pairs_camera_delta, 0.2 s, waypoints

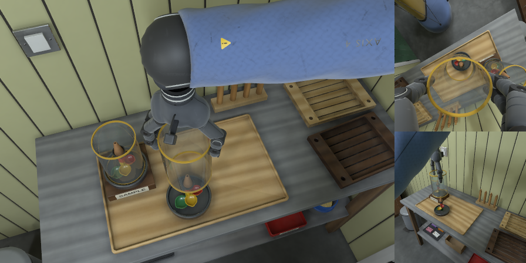R -28 26 732, 3 53 85, -97 -21 16, 109, tips 0 -68 176, 15 63 178, -15 63 178. Base. Camera 982, -1 -53 -85

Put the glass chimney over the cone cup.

position x=-2 y=+7 z=+12 rotation rx=-0.1 ry=-0.5 rz=+0.3 grip=-15 thumb thumb_x=+0 thumb_y=+18 thumb_z=+0 index index_x=+0 index_y=-16 index_z=+0 middle middle_x=+0 middle_y=-16 middle_z=+0 | base forward=+0 left=+0 turn_left=+0.0
